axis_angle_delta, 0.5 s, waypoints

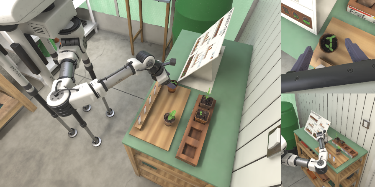R 739 9 105, 48 32 -82, 54 -84 -1, 78. Base. Camera 798 -558 802, -21 53 -82, 95 31 -5

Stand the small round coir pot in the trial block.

position: 1.3 1.1 -4.4; rotation: 0.13 0.39 0.91 0.2
base: 0.0 0.0 0.0
